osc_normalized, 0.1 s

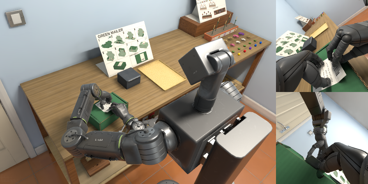R 511 87 889, 88 9 -47, 47 -2 88, 0, tips 12 31 105, 20 42 105, 5 44 104, -8 34 48, -18 34 44. L 558 95 881, 0 0 -100, -34 94 -1, 40, tips 12 -12 104, 17 -65 105, 3 -64 104, -10 -67 102, -23 -69 92. Base. Camera -204 517 1770, 56 -48 -67, -61 -79 5

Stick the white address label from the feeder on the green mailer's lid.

[-0.021, 0.001, -0.001, 0.000, 0.000, 0.000, 0.93, -0.001, -0.008, 0.001, 0.000, 0.000, 0.000, 0.000, 0.000, 0.000, 0.000, 0.000, 0.000, 0.000, 0.000, 0.000, 0.000, 0.000, 0.000, 0.000, 0.000, 0.000, -0.04, 0.000, 0.000, 0.000, 0.000, 0.000, 0.000, 0.000, 0.000, 0.000, 0.000, 0.000, 0.000, 0.000, 0.000, 0.000, 0.000, 0.000, 0.000]
